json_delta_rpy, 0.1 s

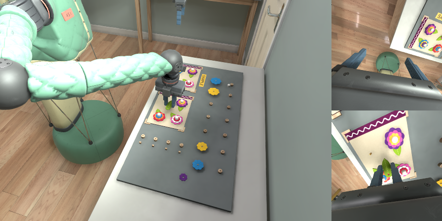R 713 -324 59, 0 0 -100, 98 -18 0, 23. L 668 176 208, 0 0 -100, 0 -100 0, 110. Camera 839 -1006 739, -14 68 -72, 98 21 0

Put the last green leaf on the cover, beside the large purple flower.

{"right": {"position": {"x": -6.1, "y": 4.9, "z": -1.0}, "rotation": {"roll": 0.0, "pitch": -0.1, "yaw": -3.9}, "grip": 0.20}}
